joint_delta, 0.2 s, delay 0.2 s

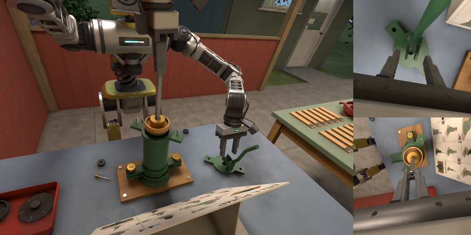R joints 120 10 -91 66 119 -101 -29, 462 -8 420, 0 9 -100, 100 -1 0, 12. L joints 49 51 -54 97 57 -82 37, 502 280 83, 26 -1 -97, -1 -100 0, 46. Torso joints 400. Base. Camera 846 -137 570, -73 36 -58, 37 92 11

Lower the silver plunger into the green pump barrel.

R483511499531489518504488 L500501500501500500501500 B500500500
